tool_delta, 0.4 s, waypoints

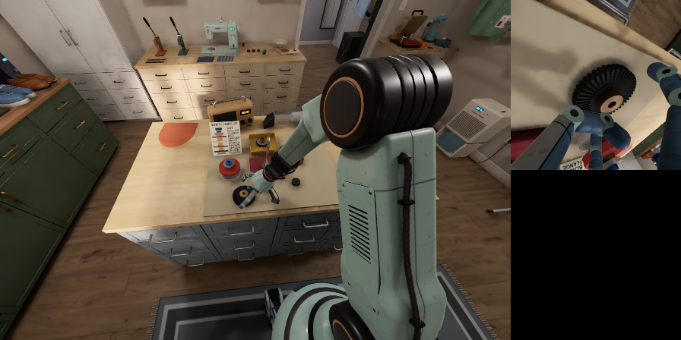R -19 631 377, -46 89 0, -89 -46 1, 102, tips 0 27 100, 65 37 147, -65 37 147. Base. Head -6 51. Camera 667, 0 78 63, 100 0 0

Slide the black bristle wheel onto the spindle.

R500487520500499501501t500499498i500500500m500500500 B500500500
